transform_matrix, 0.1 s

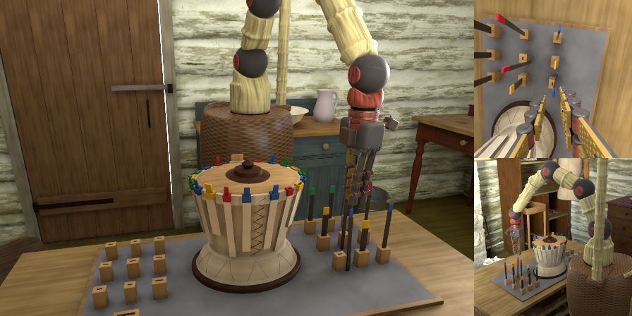R 642 -64 225, -1 0 -100, 99 -11 -1, 22. Base. Camera 1141 -642 551, -84 44 -32, 47 88 0
matrix: 0.112 0.994 -0.008 0.642 0.994 -0.112 -0.002 -0.064 -0.003 -0.008 -1.000 0.225; gripper: 0.022
base: 0.000 0.000 0.000

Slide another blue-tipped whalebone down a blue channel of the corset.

matrix: 0.016 1.000 -0.009 0.642 1.000 -0.016 -0.003 -0.062 -0.003 -0.009 -1.000 0.214; gripper: 0.016
